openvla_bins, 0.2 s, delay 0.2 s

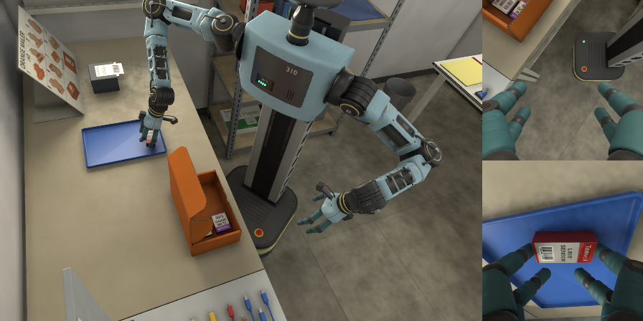R -379 -99 1314, -45 59 67, 17 79 -58, 65, tips 19 -38 131, 19 43 131, -19 23 130, -19 -24 130. L 222 166 1014, -46 34 82, 55 -62 56, 87, tips 19 51 132, 19 -52 131, -19 -52 131, -19 52 131. Base. Camera 1794, 13 -61 -78

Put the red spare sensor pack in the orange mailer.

128 128 128 128 128 128 111 128 127 129 128 130 129 128 130 129 128 125 129 128 128 128 128 128 128 199 128 128 128 128 128 128 128 128 128 128 128 128 128 128 128
